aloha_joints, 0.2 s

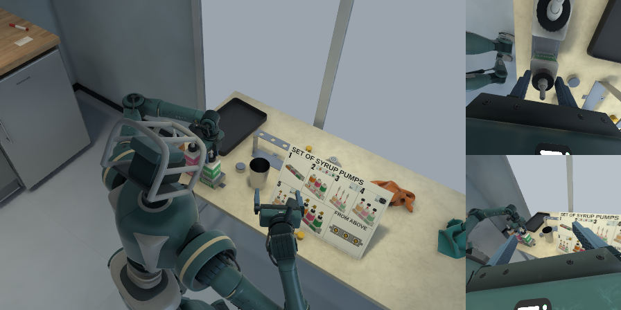R joints 29 56 32 143 -76 78 16, 320 -211 444, 64 73 -23, 75 -67 -3, 110. L joints 95 58 -96 113 -88 88 154, 417 245 152, -1 0 -100, 99 15 -1, 49. Torso joints 383. Base. Camera -266 -681 1420, 44 51 -74, 77 -64 1
[1.657, 1.004, -1.667, 1.974, -1.530, 1.541, 2.687, 0.44, 0.513, 0.972, 0.562, 2.492, -1.320, 1.357, 0.284, 1.00, 0.383, 0.000, 0.000, 0.000]

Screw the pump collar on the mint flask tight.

[1.656, 1.004, -1.667, 1.973, -1.530, 1.541, 2.686, 0.30, 0.513, 0.972, 0.562, 2.492, -1.320, 1.357, 0.284, 1.00, 0.383, 0.000, 0.000, 0.000]
